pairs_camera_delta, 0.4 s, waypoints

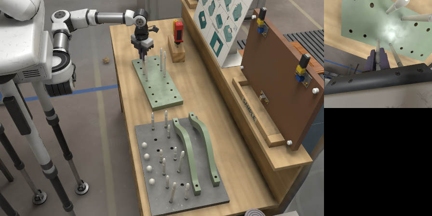R -97 -261 1549, 0 69 73, 78 46 -44, 11. Camera 1079, 0 -69 -72

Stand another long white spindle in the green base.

position x=+0 y=+1 z=+1 rotation rx=-0.1 ry=-0.1 rz=+0.0 grip=+17
